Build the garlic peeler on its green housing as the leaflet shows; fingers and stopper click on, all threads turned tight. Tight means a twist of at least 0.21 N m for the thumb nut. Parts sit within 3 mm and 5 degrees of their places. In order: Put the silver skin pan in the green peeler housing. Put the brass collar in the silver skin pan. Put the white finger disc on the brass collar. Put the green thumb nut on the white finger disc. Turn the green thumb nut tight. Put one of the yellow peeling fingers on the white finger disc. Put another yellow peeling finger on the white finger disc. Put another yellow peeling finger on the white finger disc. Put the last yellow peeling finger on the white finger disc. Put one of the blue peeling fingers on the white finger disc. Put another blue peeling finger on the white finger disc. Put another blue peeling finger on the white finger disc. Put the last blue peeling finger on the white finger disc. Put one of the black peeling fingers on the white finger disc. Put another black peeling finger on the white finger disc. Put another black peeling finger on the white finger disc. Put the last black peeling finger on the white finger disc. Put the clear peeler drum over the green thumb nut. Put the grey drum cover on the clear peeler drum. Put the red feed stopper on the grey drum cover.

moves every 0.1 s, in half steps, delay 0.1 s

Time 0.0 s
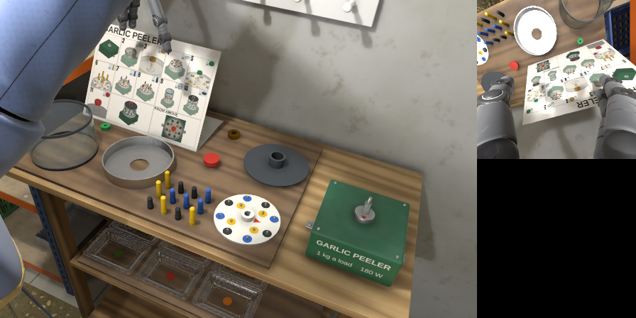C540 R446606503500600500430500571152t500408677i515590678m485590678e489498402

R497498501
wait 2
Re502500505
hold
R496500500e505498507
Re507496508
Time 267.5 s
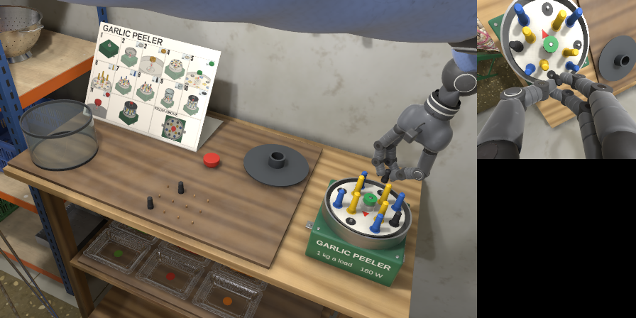C540 R599644419481598510438481576000t500490674i515514677m485497672e553518329

R501532498
R497518501
R497504501
R496498500
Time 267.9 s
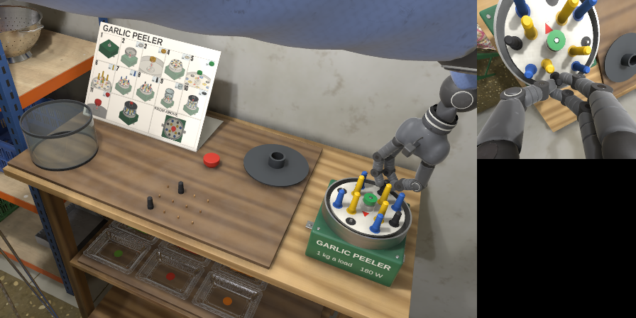C540 R600651419481598511438480576000t500489674i515514677m485497672e553522330

hold
hold
R496516498
R496532498
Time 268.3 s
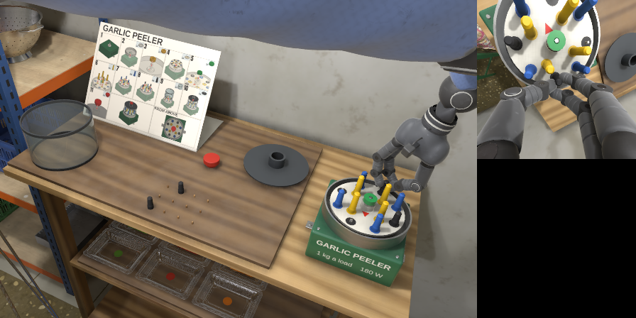C540 R600651419482598511438480576000t500489674i515514677m485497672e553523330

R496524498
R495522497t500535477i500466483m500482489
hold
hold
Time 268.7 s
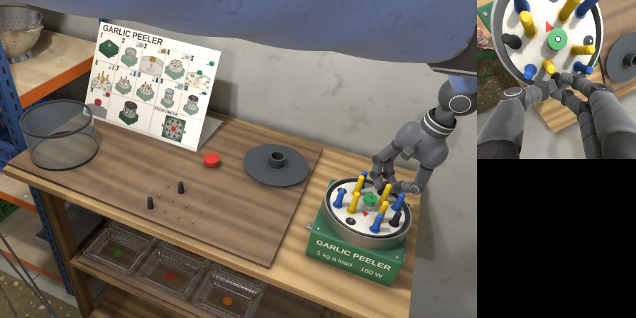C540 R600653419482598511438480576000t500490673i515515677m485497672e552524332

R494512499
R494502499
R494494499
R494488499
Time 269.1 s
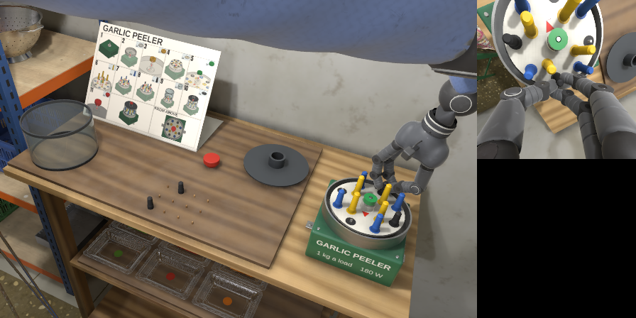C540 R600653419481598511438480576000t500491673i515515678m485497672e552524332

R494488499
R494488499
hold
hold
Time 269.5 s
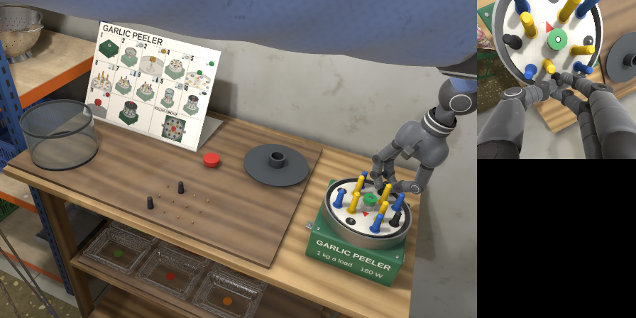C540 R600653419482598511438480576000t500490673i515515678m485497672e553524330

R494492499t500519490i500481492m500490495
Rt500501500i500499500m500499500
R496494500t500499500i500501500m500501500
Rt500498500i500503500m500503500
Rt500497499i500503499m500504499
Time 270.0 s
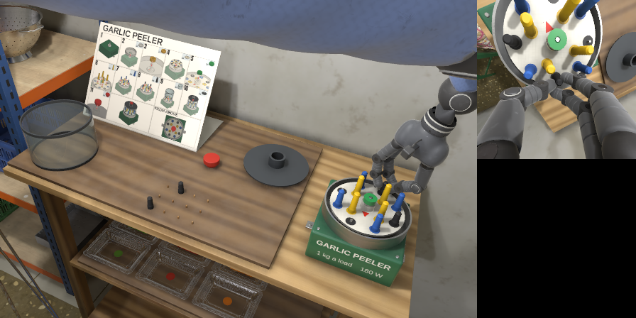C540 R600652419482598511438480576000t500488675i515517679m485498673e553523330

R496494498t500493500i500506499m500514502
R496480500500498500500t500493501m500517504
R493460501500494500500t500494502i500502500m500516505e502480510
R480436503498484499500t500496502m500511504e502462510
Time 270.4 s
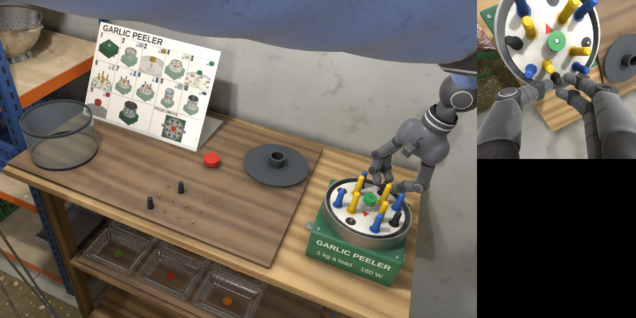C540 R599650419482598511437480575013t500481675i515522678m485512675e553523329

R462422507498474499500t500497501m500507502e502454508
R431434511497468501500
R407454514497468501500
R393478518497472501500
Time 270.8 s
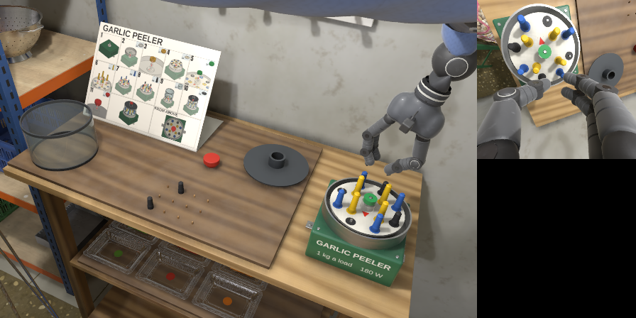C540 R589636421481598506423481561021t500478676i515521678m485520678e553513328

R389496521499474502500
R388510520499478502500m500501500
R389516518500480500500e500508509
R389520518500482500500e500508516
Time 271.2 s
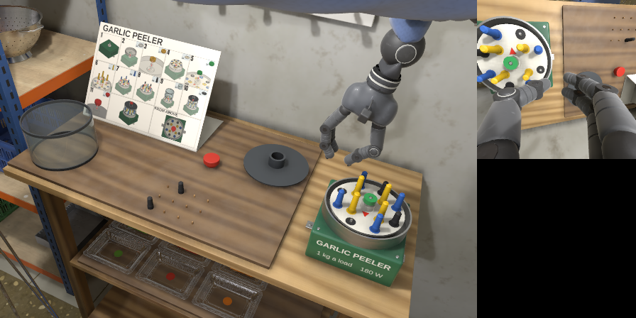C540 R566636425480598502413482547021t500478676i515521678m485521678e553512326

R390522519499482502500e499516524
R391524517499482502500e500522530
R393524518499480502500e497518532
R391526517500480500500e498522538
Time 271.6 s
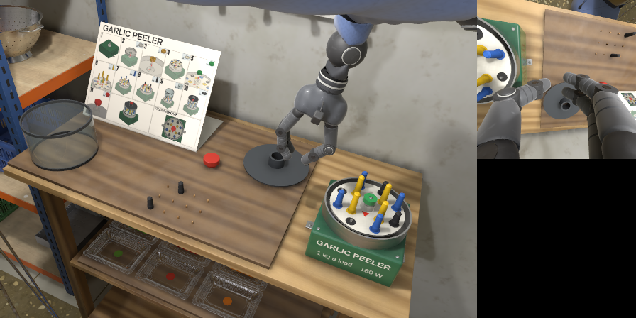C540 R543642429481598498408482534021t500478676i515521678m485522678e553514330

R390528519500480500500e495520543
R391526517500480500500
R392522520500480500500
R390530516499480502500
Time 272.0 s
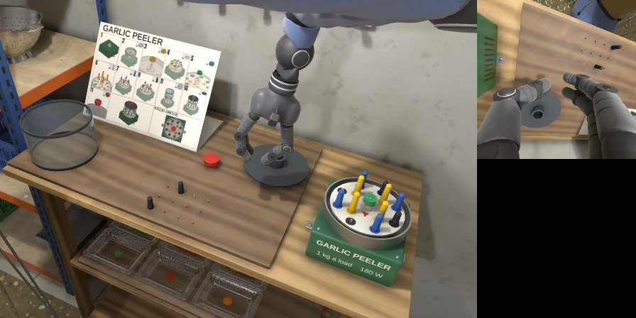C540 R519648433482598495403483519021t500478676i515521678m485522678e552517339

R393526518500480500500
R393528518500480500500e486526565
R393528518500480500500e484526564
R396532517500482500500e480532568
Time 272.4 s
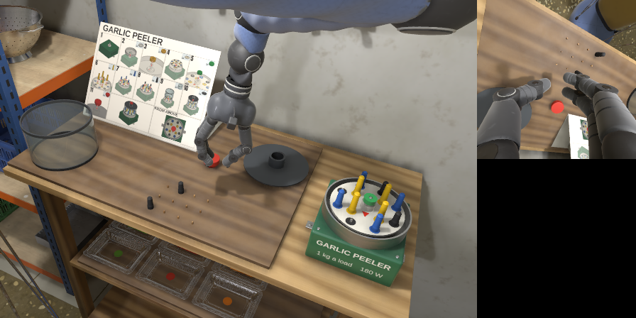C540 R497655437483598492401483504021t500478676i515521678m485522678e550523353

R399540515500482500500e476540567
R419552511500480500500e475544559
R442556510500480500500e476538553
R468548505500484500500e483534532
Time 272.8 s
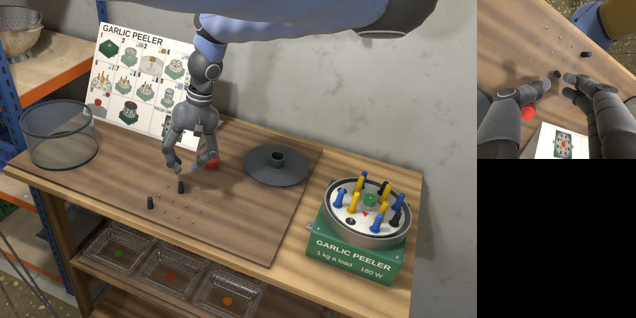C540 R478665440485598489402484490021t500478676i515521678m485522678e545531368

R488532501e492524511
R496514498502496501500
R498504499
R497498501500500500500
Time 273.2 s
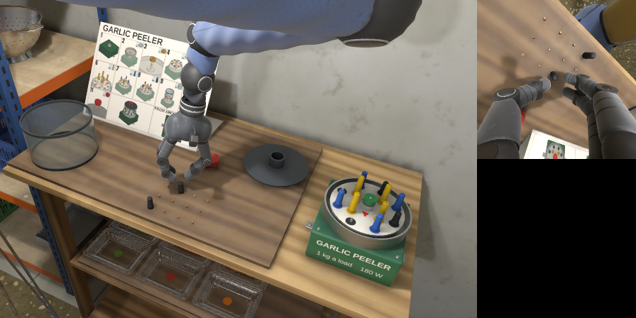C540 R475672440485598489403483484021t500478676i515521678m485522678e542535373

hold
hold
hold
hold
hold
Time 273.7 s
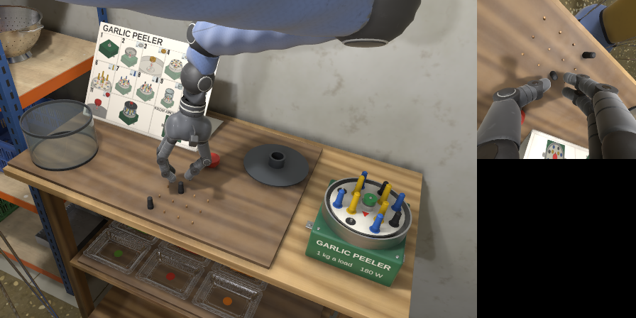C540 R475672440485598488403483484021t500478676i515521678m485522678e542536373

hold
R498498499
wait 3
R499512502
R499524502
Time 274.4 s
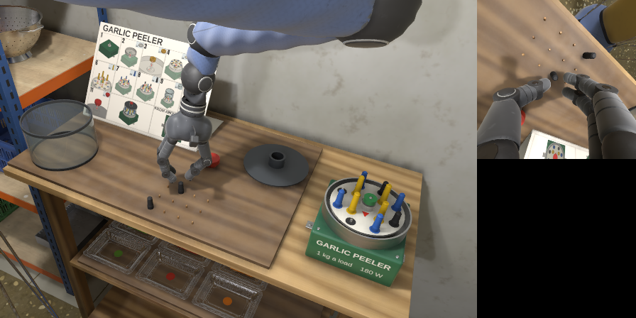C540 R475672440485598488403483484021t500478676i515521678m485522678e542536373

R497528501
R498526499t500503500i500496500m500496500
R498518499t500504500i500495500
R498508499i500495500m500496500
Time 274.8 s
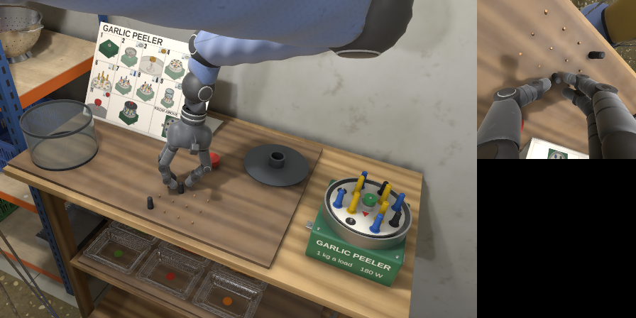C540 R476678440485598488403483484019t500479676i515520678m485520678e541540373

Rt500504500i500495500m500496500
Rt500504500i500495500m500496500
Ri500495500m500496500
Rt500504500i500499500m500496500
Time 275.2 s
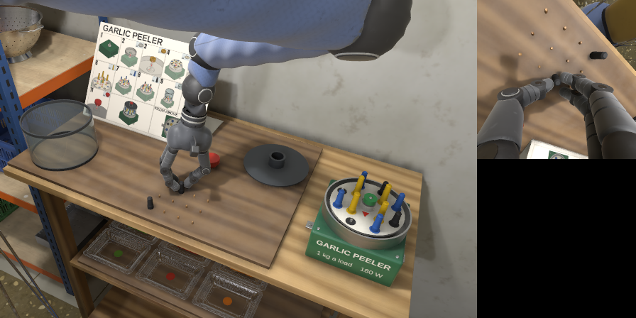C540 R476679440485598488403483484009t500484676i515515678m485515678e541540373

Rt500499500m500496500
Ri500500499m500496500
Rm500495500
Rm500495500
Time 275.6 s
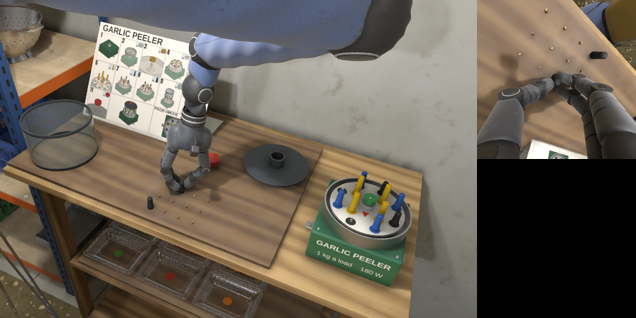C540 R476679440485598488403483484007t500483676i515515678m485511678e541540373

Rt500507497i500494498m500495498
Rt500523489i500482492m500485492
R497494501t500524488i500480491m500484491
R498480499i500480491
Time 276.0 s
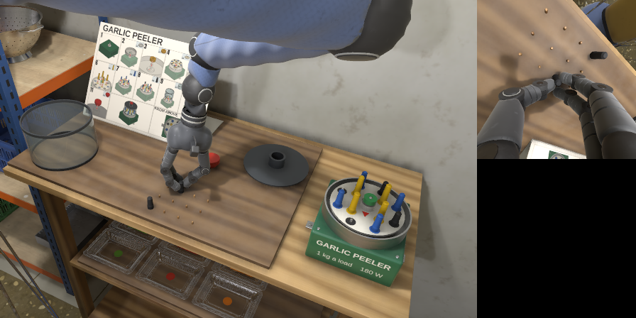C540 R476679440485598488403483484000t500488674i515514678m485501674e541540373

R501464498500498500500t500520490i500477490
R523450494500494500500t500521489m500491495
R547444489500488500500i500476489e518452475
R570446483500486500500t500522489i500475489m500490495e521446464
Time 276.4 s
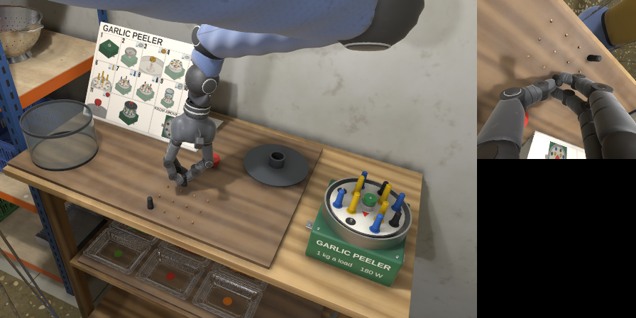C540 R480671439485598488403483481000t500489674i515514678m485499673e542536371

R585456480500486500500t500523488i500474488m500489494e522452455
R593460479498488499500i500473488e520456454
R593460479498488499500t500524487i500472487m500488494e517460455
R591460478498486499500t500525486i500471486m500487493e514460460
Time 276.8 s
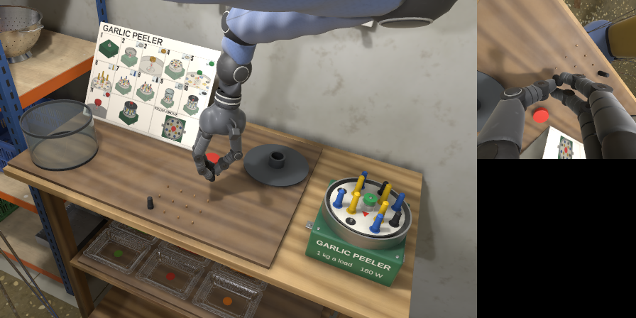C540 R499662435487598487406483471000t500489674i515514678m485499673e547525362

R593460479500486500500t500526486e513458464
R591462478500486500500t500527485i500470485m500486492
R592462476499486497500i500469485
R591460478499486497500t500529483i500467483m500484491
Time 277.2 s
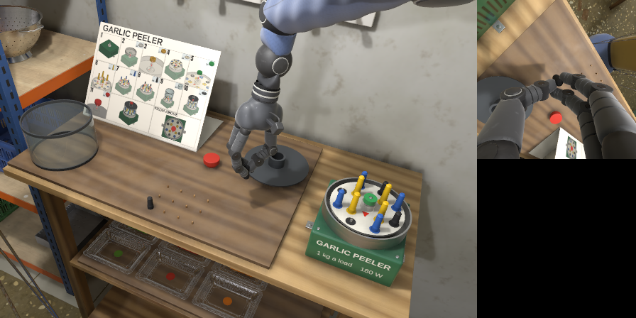C540 R519654430487598486409483461000t500489674i515514678m485498673e550515352

R593460479499486497500t500531481i500465481m500482489
R593460479498486499500t500532480
R593460479498486499500i500464480m500482488e503470481
R591460478501486498500t500533479i500463480m500481488e501468480
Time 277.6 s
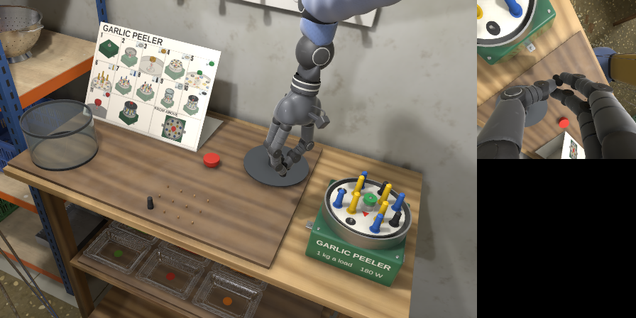C540 R540646425489598484414483452000t500490674i515514678m485498673e552509345

R591460478501486498500t500534478i500463479e500470487
R591460478498488499500i500462479
R588466479499488497500
R573486482499488497500
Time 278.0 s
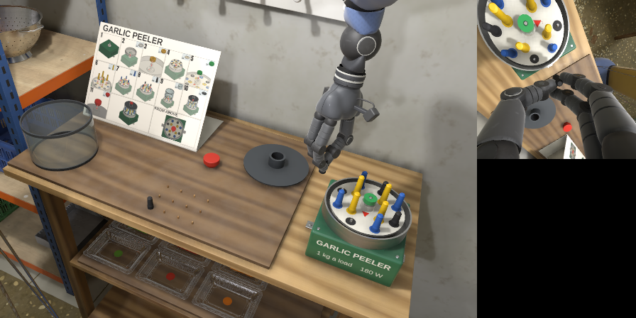C540 R561638420491598483419483444000t500490674i515514678m485497673e552501341

R555502486499488497500
R528516494499492497500
R505520498501496498500
R497512501
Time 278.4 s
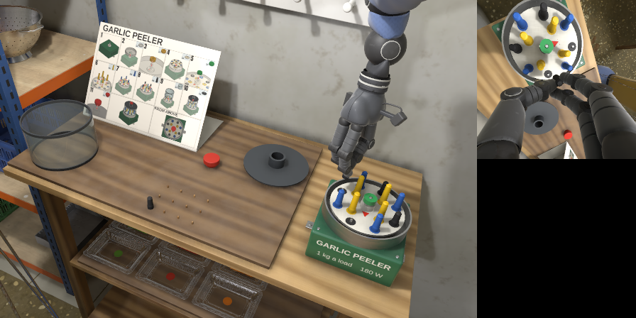C540 R571639418493598483423483438000t500490674i515514678m485497673e552501341

hold
hold
hold
hold
hold
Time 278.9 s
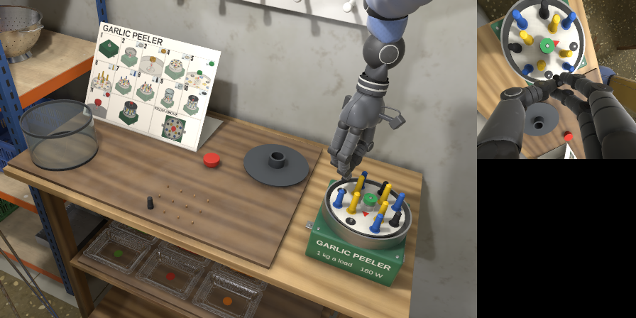C540 R571641418493598483423484438000t500490674i515514678m485497673e552502341

hold
Rt500533479i500461478
hold
R496496500
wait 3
R502508510497500501500
R509522518
R505536516
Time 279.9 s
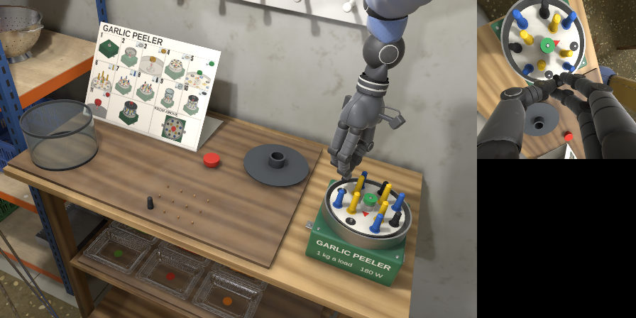C540 R572641419493598482423483438000t500490674i515514678m485497673e552503343

R501540507
R497530501
R496518500
hold
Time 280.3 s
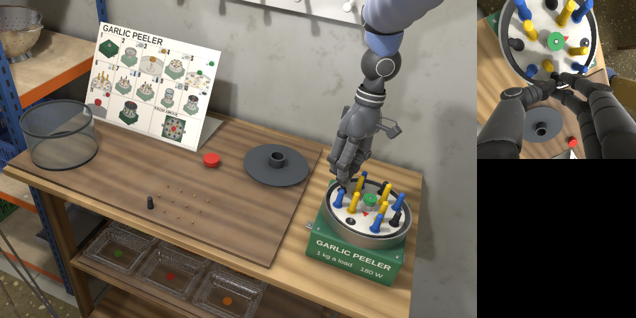C540 R573650421492598481423482438000t500490674i515514678m485497673e551508348

hold
R497496501
hold
R498500499t500533480i500461477
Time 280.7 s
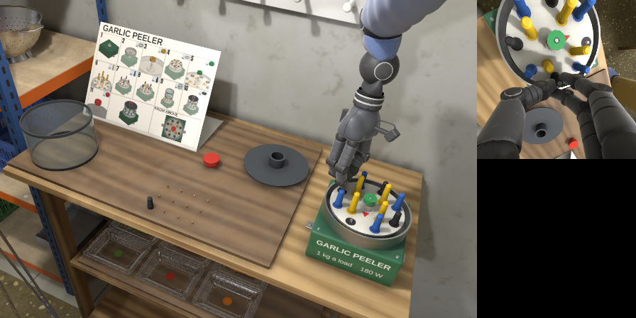C540 R573651421493598482423483438000t500490674i515514678m485497673e551509348

R496516498e499510515
R495532497e499522520
R495526497t500535476i500465482
hold
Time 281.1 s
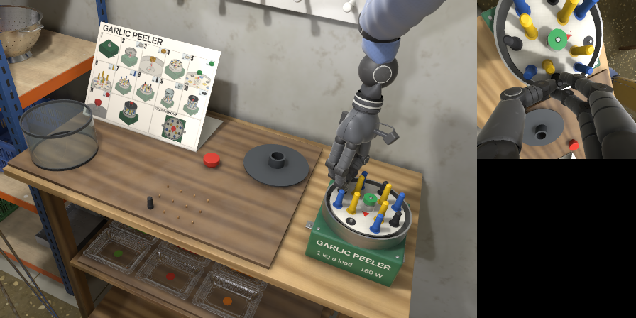C540 R573653421493598482423483438000t500490674i515514677m485497673e551509349

hold
hold
R493512496
R491502495
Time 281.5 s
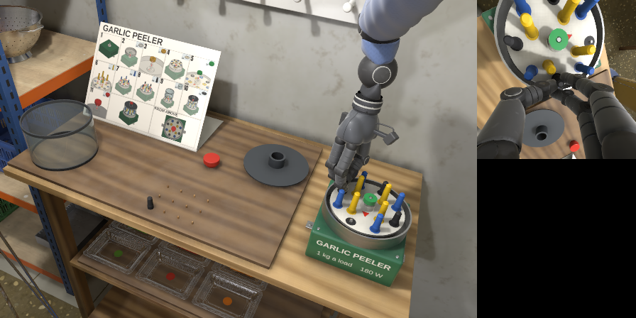C540 R573653421493598481423483438000t500491673i515516678m485498673e551510350

R493494496
R493488496
R493488496
R493488496500500500500
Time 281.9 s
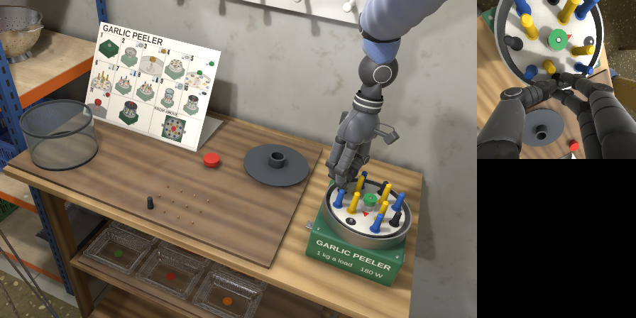C540 R573653421493598482424483438000t500491673i515515678m485497673e551509349

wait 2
R495492497t500528484i500473487m500485491
R495494497t500510495i500490496m500495497
Rt500499500i500501500m500501500
Rt500498500i500502500m500502500
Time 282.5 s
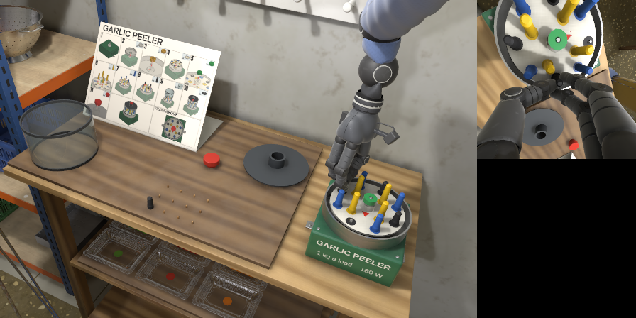C540 R573652421493598482424483438000t500489674i515515679m485497673e551509348

Rt500498499i500504500m500503500
R496494498t500498499i500504499m500505500
R498480499t500491501i500506500m500517503
R494462499t500489502i500504500m500518504
